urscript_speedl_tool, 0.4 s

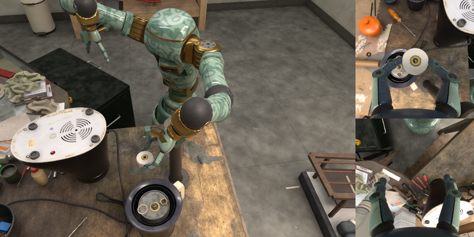R -272 508 783, 0 100 0, 80 0 -59, 83, tips 0 -50 96, 0 49 97. L -72 511 360, -65 75 -12, -19 -1 98, 35, tips 0 24 96, 0 -22 96. Camera 776, 0 72 69, 100 -1 0

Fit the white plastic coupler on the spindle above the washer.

speedl(in_tool([0.000, 0.000, 0.000, 0.00, 0.00, 0.00]), a=5) # right
rq_move(0) # right
set_thumb([0.000, 0.000, 0.000]) # right
set_index([0.000, 0.000, 0.000]) # right
speedl(in_tool([-0.111, -0.123, 0.106, 0.18, 0.00, -0.20]), a=5) # left
rq_move(194) # left
set_thumb([0.000, 0.000, 0.000]) # left
set_index([0.000, 0.000, 0.000]) # left
